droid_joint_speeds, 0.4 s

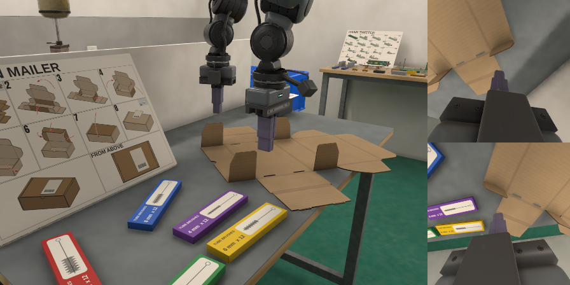R joints 74 34 -110 97 -63 -16 13, 417 -174 852, 0 0 -100, 66 75 0, 0. L joints 75 30 -116 109 -62 -23 56, 338 134 852, 0 0 -100, -93 36 0, 0. Torso joints 518. Base. Camera 263 -841 1099, 6 94 -34, 100 -6 1

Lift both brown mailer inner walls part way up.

[0.11, 0.10, -0.01, -0.60, 0.07, 0.39, -0.63, 1.00, 0.18, 0.58, -0.14, -0.05, 0.21, 0.20, -0.65, 1.00, 0.002, 0.000, 0.000, 0.000]
